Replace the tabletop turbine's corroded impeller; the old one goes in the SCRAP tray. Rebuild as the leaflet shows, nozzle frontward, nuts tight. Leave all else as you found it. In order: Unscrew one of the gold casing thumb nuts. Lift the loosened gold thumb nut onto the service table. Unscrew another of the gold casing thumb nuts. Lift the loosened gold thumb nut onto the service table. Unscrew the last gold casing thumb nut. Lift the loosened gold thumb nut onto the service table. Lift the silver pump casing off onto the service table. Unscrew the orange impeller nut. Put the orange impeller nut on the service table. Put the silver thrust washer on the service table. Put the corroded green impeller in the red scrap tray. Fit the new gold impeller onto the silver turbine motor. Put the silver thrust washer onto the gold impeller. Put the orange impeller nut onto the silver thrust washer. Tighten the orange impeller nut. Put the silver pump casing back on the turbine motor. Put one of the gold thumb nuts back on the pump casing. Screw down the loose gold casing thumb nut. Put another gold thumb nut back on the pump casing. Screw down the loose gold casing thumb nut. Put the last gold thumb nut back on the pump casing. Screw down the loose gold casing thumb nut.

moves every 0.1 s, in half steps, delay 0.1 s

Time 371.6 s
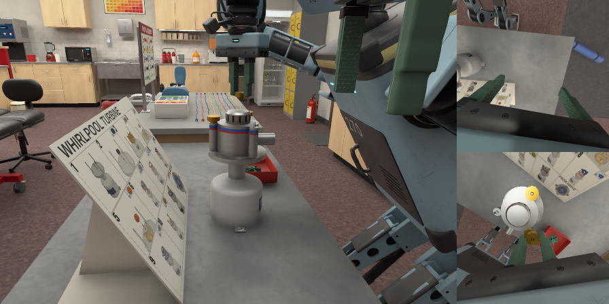C519 R511525415500600500415500553026e518487489 L533511313500600500496500400110e600474280

R523514427498446500500
R512522463498472502500
R505516488498490502500
R502506498500498500500
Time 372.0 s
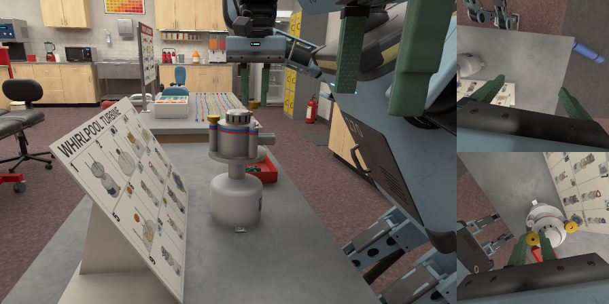C519 R516527399500600500401500515026e517489474 L533511313500600500496500400110e600474280

R500500500
hold
hold
hold
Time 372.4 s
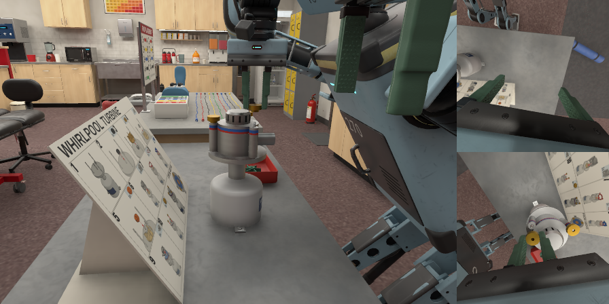C519 R517528399500600500401500514026e517490473 L533511313500600500496500400110e600474280

R499508492
R497518484
R497520484
R499516490
R498512496
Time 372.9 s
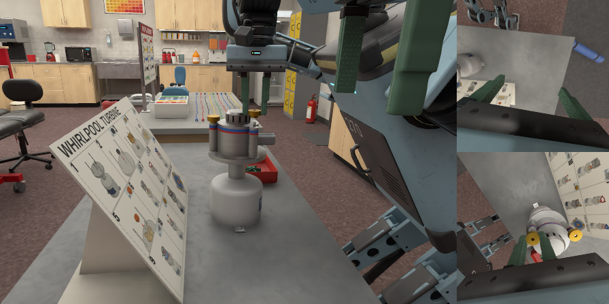C519 R516531396500600500401500514026e516491471 L533511313500600500496500400110e600474280

R500510498
R500506500
hold
hold
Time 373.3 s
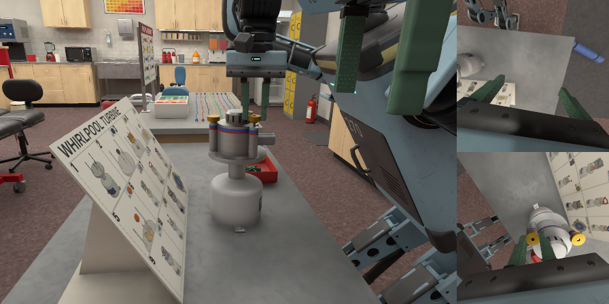C519 R516533396500600500401500514025e516493471 L533511313500600500496500400110e600474280

hold
R500506500
R500510500
R500508500
hold
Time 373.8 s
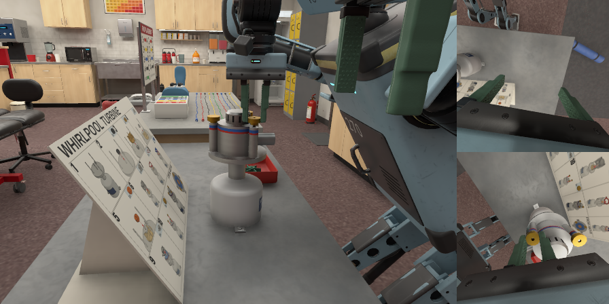C519 R516534396500600500401500514025e516493471 L533511313500600500496500400110e600474280

hold
R498502500500542500500e504486504
R498502500500586500500
R498502500500602500500
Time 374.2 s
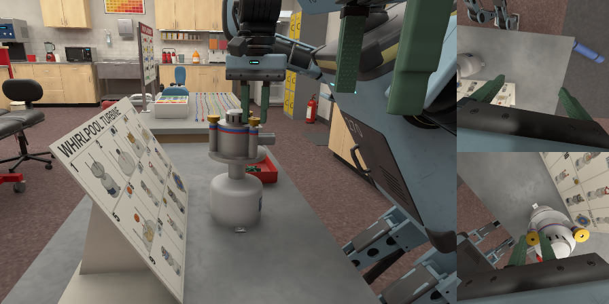C519 R516535396500600500406500535025e516492471 L533511313500600500496500400110e600474280

R498502500502604500500e506480500
R498502500502604500500
R498502500500604500500e508476501
R498502500500604500500
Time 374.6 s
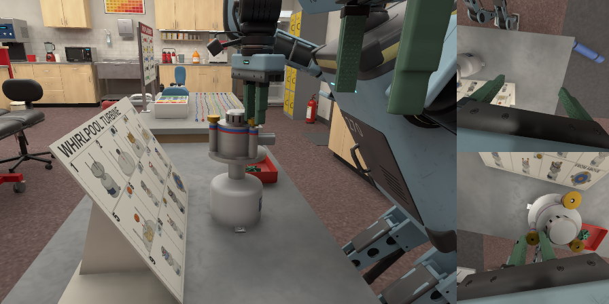C519 R516535396500600500457500590025e517488472 L533511313500600500496500400110e600474280

R498502500502604500500e512470501
R498502500502604498500
R498502500500604500500e512472499
R498502500500606500500
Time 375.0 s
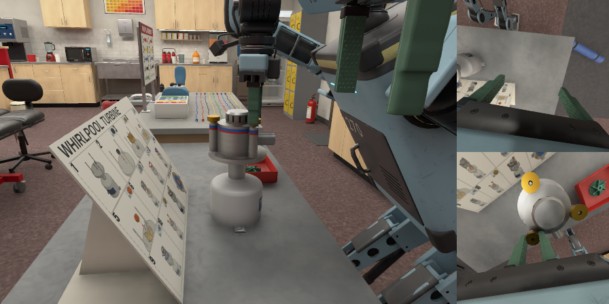C519 R516535396500600500534500594025e519483472 L533511313500600500496500400110e600474280

R498502500502604500500e514472497
R498502500502604500500
R498502500502604500500e516470495
R498502500502604500500
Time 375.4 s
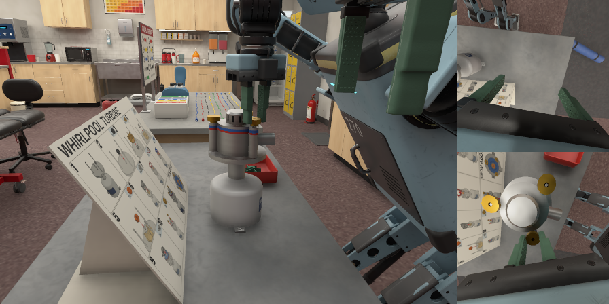C519 R516535396500600500590500543025e522477472 L533511313500600500496500400110e600474280

R498502500502602498500e520466493
R498502500500602498500
R498502500500604500500
R498502500502602500500e508488495
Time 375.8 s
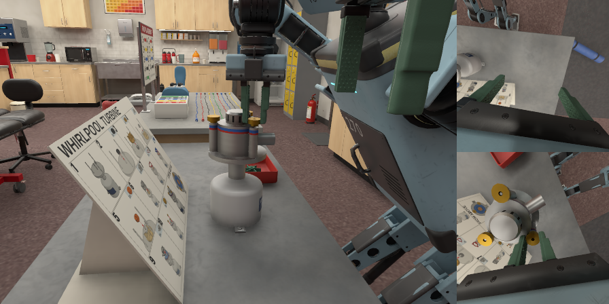C519 R516535396500600500594500467025e526470471 L533511313500600500496500400110e600474280

R498502500502598498500e502498496
R498502500500598500500e502498498
R498502500500600500500e498504500
R498502500500600500500
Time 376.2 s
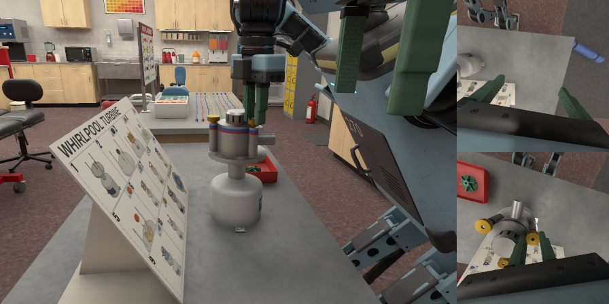C519 R516535396500600500547500412025e528468470 L533511313500600500496500400110e600474280

R498502500500598500500e498502500
R498502500500598500500
R498502500500598500500e498502500
R498502500500598500500e496506500
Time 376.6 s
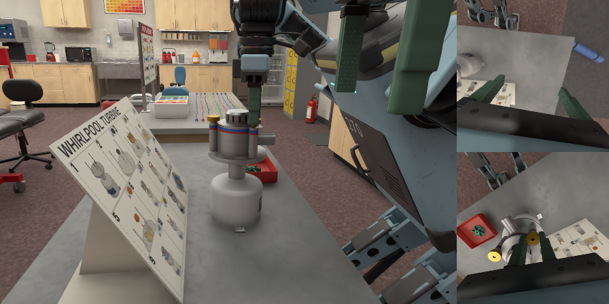C519 R516535396500600500474500403025e528467470 L533511313500600500496500400110e600474280

R498502500500598498500e498502500
R498502500500600498500
R498502500500602500500
R496502500502578500500
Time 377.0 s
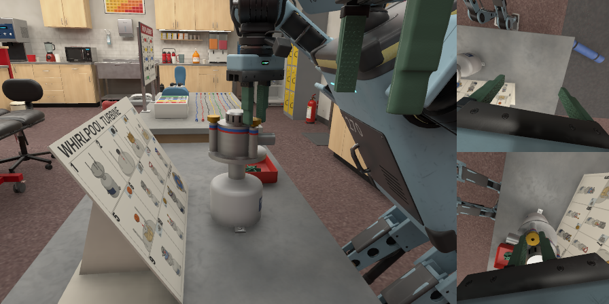C519 R516535396500600499415500447025e528467470 L533511313500600500496500400110e600474280

R496502500502538500500
hold
hold
R498492500500452500510e479528509
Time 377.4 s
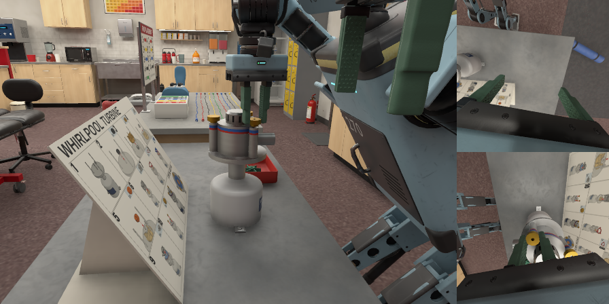C519 R516535396500600500404500472025e530464469 L533511313500600500496500400110e600474280

R498480498500406500500e459558515
R498468500498392500500e465552512
R498458500498390502500e479532509
R498464498498390502500e486524503
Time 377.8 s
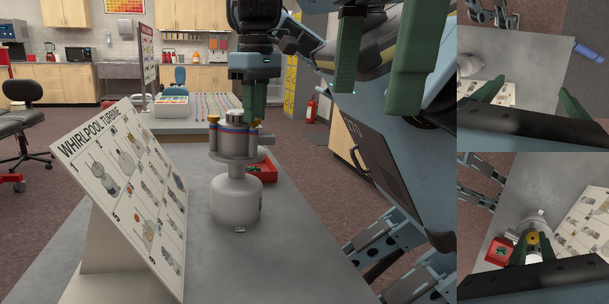C519 R516533396500600500441500419025e524474472 L532511313500600500496500400110e600474280

R500476500500388500500e488522499
R500500500500388500500e486528497
R500502500500390500500
R502502500500392500500e492518497
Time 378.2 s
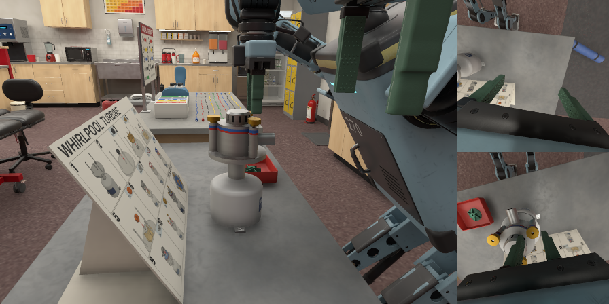C519 R516529396500600500520500402035e521479472 L533511313500600500496500400110e600474280

R502500500500394500500
R500500500500394500500e492518495
R500502500500392500500
R500500500500392502500
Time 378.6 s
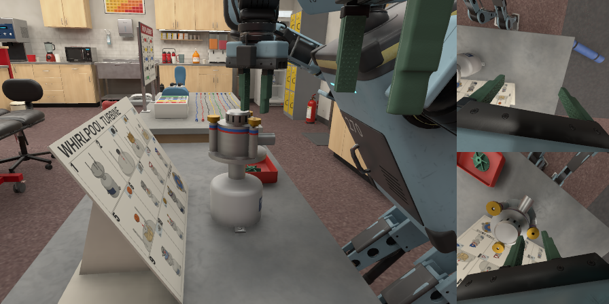C519 R516529396500600500585500448035e519484472 L533511313500600500496500400110e600474280

R502500500498390500500e492522497
R500500500498390500500
R500500500500392500500
R500500500500392502500e495518492
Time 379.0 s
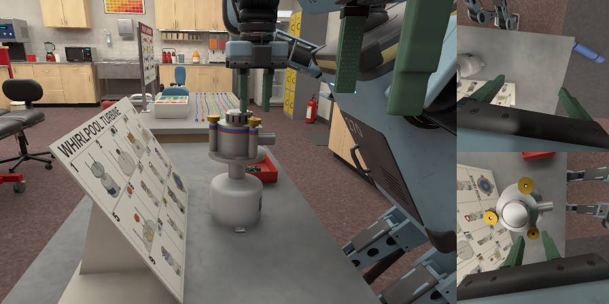C519 R516529396500600500596500528035e517489471 L533511313500600500496500400110e600474280

R500500500500390502500
R500500500498390500500
R500502500500390500500e496518498
R500500500500392502500
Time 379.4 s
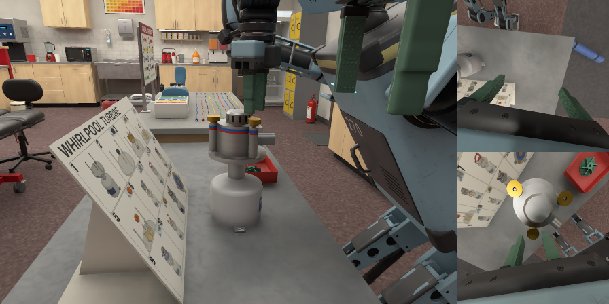C519 R516529396500600500544500590035e516494470 L533511313500600500496500400110e600474280

R500500500500396500500e498508496
R500500498498396500500e502490502
R500500500498396500500
R500500502500394500500e498510498
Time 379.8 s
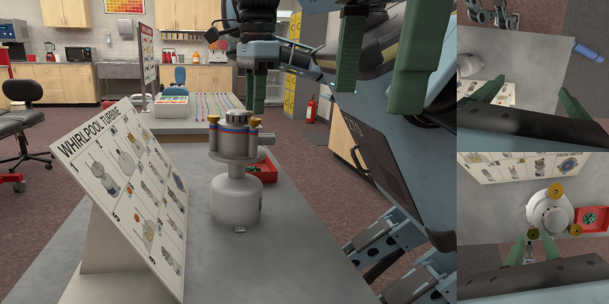C519 R516529395500600500467500594035e515495469 L533511313500600500496500400110e600474280

R500500500500396500500e500502500
R500500498498394502500
R500500500498392502500e498508500
R500514500500420500500e498508500
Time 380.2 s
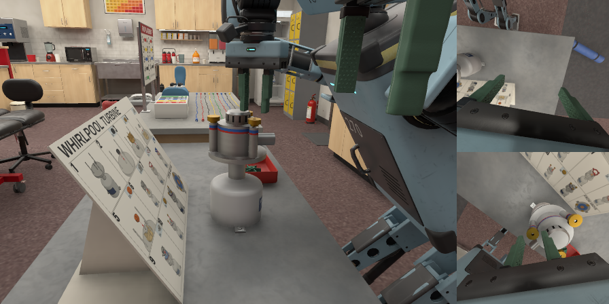C519 R516529395500600500409500541035e515496469 L533511313500600500496500400110e600474280

R500534500500464500500e499500512
R500534500e499498510
Re500498504
R500502500
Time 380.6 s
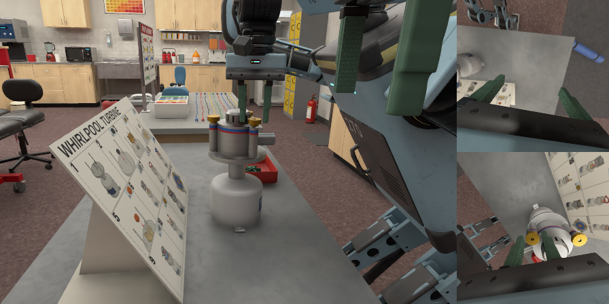C519 R516534396500600500401500516035e515497470 L533511313500600500496500400110e600474280

R500502500
R500502500500500500481
R500500500500502500500
R500498500500506500500
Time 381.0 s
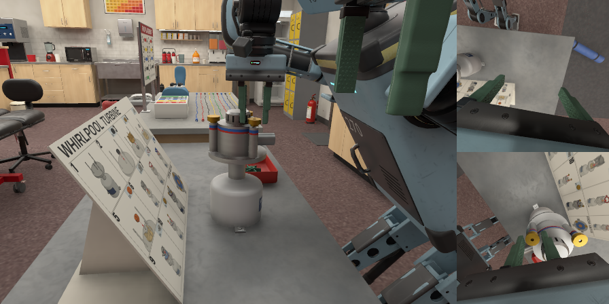C519 R516535395500600500401500516028e515497470 L533511313500600500496500400110e600474280

R498498500500534500500
R498500500500574500500e504484506
R498500500500598500500
R498500500502604500500
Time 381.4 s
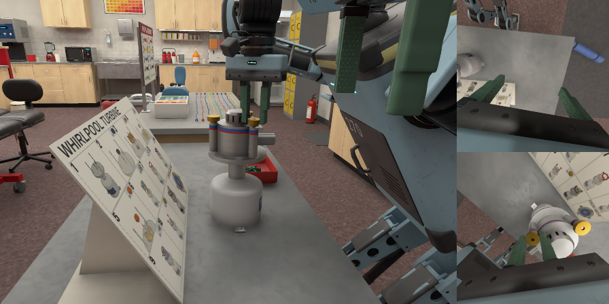C519 R516535395500600500414500551026e515496471 L533511313500600500496500400110e600474280

R498500500502604498500e506478504
R500500500500604498500
R500500500502604500500
R500500500502604500500e506480500
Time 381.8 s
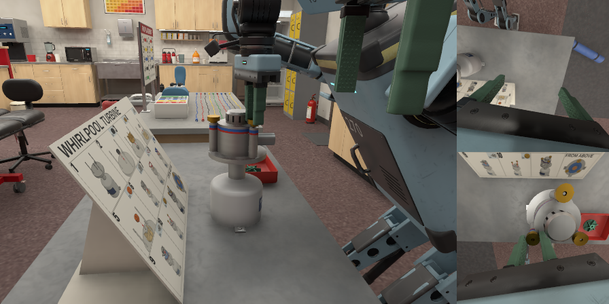C519 R516535396500600500476500597026e516492471 L533511313500600500496500400110e600474280

R500500500500604500500
R500500500502604500500e510472503
R500500500502604500500
R500500500502606498500
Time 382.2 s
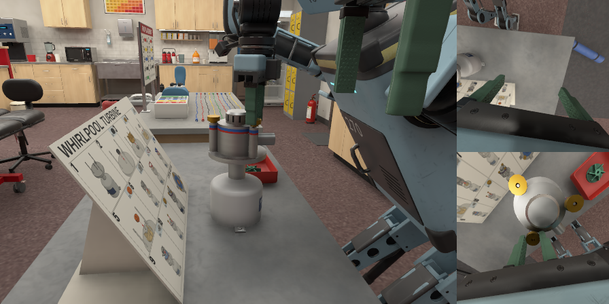C519 R516535396500600500552500585026e518487472 L533511313500600500496500400110e600474280

R500500500502604498500e512472501
R500500500502604498500
R500500500502604498500
R500500500502604498500e514470497
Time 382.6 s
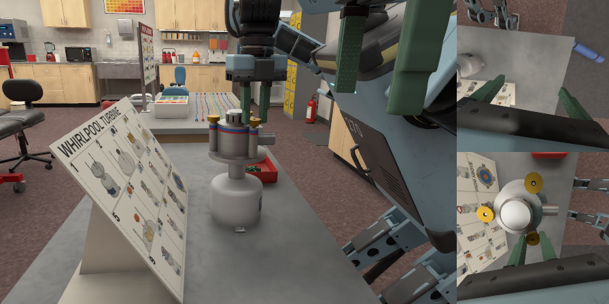C519 R516535396500600500597500523026e520481472 L533511313500600500496500400110e600474280

R500500500500604498500
R498500500500604500500
R498500500500604498500e518468495
R498500500500606498500
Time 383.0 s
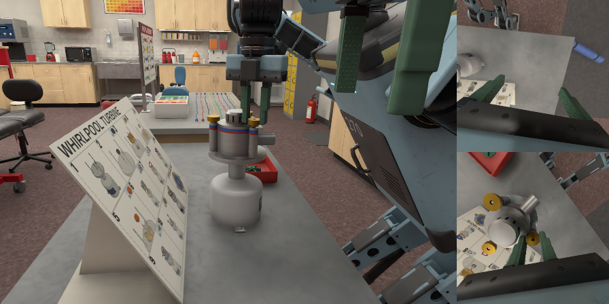C519 R516535396500600500585500447026e523475472 L533511313500600500496500400110e600474280

R498500500502606500500
R498500500502604500500e523468491
R498500500500602500500
R498500500500600500500e510486497
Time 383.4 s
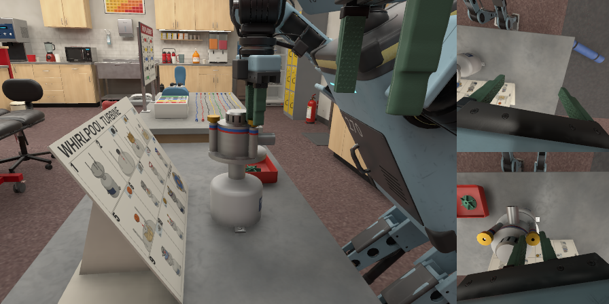C519 R516535396500600500522500402026e527468470 L533511313500600500496500400110e600474280

R498500500500598500500e498502502
R498500500500598500500
R498500502502600500500e500500500
R498500502502600500500
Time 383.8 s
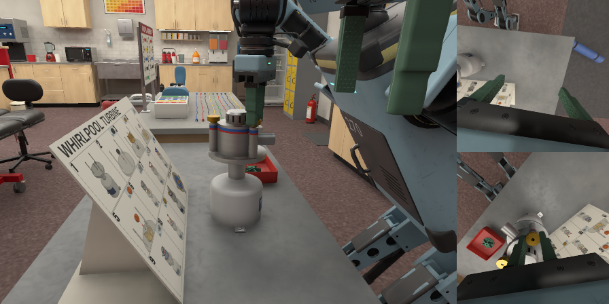C519 R516535396500600500449500414026e529466470 L533511313500600500496500400110e600474280

R498500502500600498500
R498500502500602498500
R498500502502588500500e527470486
R498500502502548500500
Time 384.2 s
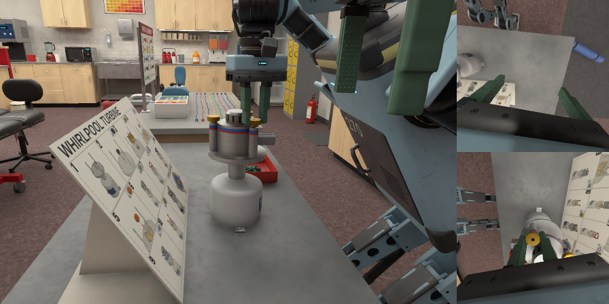C519 R516535396500600499404500472026e531463469 L533511313500600500496500400110e600474280

hold
hold
R500490502502452500510e463544516
R500480502502404500508e446566525
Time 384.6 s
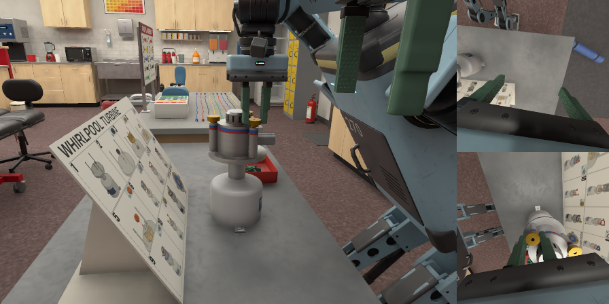C519 R516535396499600500402499480026e534461468 L533511313500600500496500400110e600474280

R500472502500388500500e453566519
R502474500500388500500
R500484498500390500500
R500494500500388500500
